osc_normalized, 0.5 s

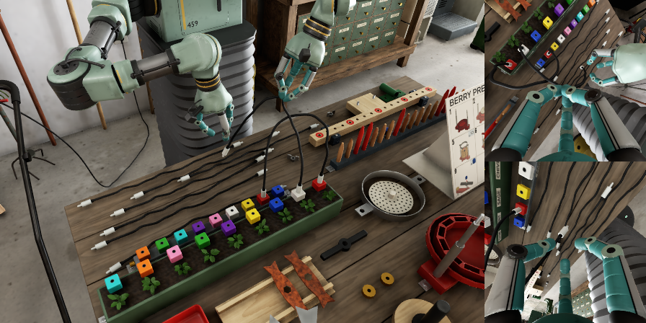R 433 -129 192, 4 15 -99, -100 7 -3, 36, tips 0 -26 147, 23 13 146, -23 13 146. L 526 0 317, 0 -47 -88, -28 -85 45, 0, tips 0 0 144, 2 -9 147, -11 -2 143. Base. Camera 1101 -462 802, -61 37 -70, 51 86 0

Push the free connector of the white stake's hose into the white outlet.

[0.021, 0.017, -0.060, -0.004, -0.003, -0.011, 0.49, 0.000, 0.000, 0.000, 0.000, 0.000, 0.000, 0.000, 0.000, 0.000, 0.000, 0.000, 0.000, 0.000, 0.000, 0.000, 0.58, 0.000, 0.000, 0.000, 0.000, 0.000, 0.000, 0.000, 0.000, 0.000, 0.000, 0.000, 0.000]
